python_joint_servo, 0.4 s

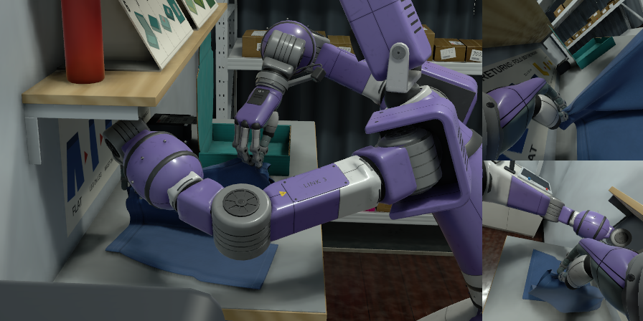R joints 142 21 -79 117 -86 65 -149, 378 112 188, 0 0 -100, 32 95 0, 0, tips 14 47 121, 21 57 125, 2 55 124, -12 52 122. L joints 107 43 -56 82 103 -63 -43, 633 125 103, 18 -23 -96, -33 90 -28, 0, tips 16 -45 122, 23 -59 126, 4 -55 125, -12 -50 122. Torso joints 276. Base. Camera 10 1414 655, 28 -90 -33, -95 -30 1
right.servo_j([2.481, 0.359, -1.374, 2.045, -1.507, 1.138, -2.602])
right.gripper.move(0.000)
right.move_thumb(0.014, 0.047, 0.121)
right.move_index(0.021, 0.057, 0.125)
right.move_middle(0.002, 0.055, 0.124)
right.move_ring(-0.012, 0.052, 0.122)
left.servo_j([1.865, 0.759, -0.973, 1.423, 1.795, -1.103, -0.742])
left.gripper.move(0.000)
left.move_thumb(0.016, -0.045, 0.122)
left.move_index(0.023, -0.059, 0.126)
left.move_middle(0.004, -0.055, 0.125)
left.move_ring(-0.012, -0.050, 0.122)
torso.move(0.276)
base.move(0.000, 0.000, 0.000)

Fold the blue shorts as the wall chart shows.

right.servo_j([2.482, 0.406, -1.397, 2.082, -1.508, 1.118, -2.604])
right.move_thumb(0.021, 0.080, 0.099)
right.move_index(0.020, 0.032, 0.113)
right.move_middle(0.004, 0.043, 0.118)
left.servo_j([1.870, 0.737, -0.991, 1.425, 1.763, -1.096, -0.722])
left.move_thumb(0.021, -0.080, 0.100)
left.move_index(0.019, -0.031, 0.112)
left.move_middle(0.005, -0.043, 0.118)
left.move_ring(-0.012, -0.051, 0.122)
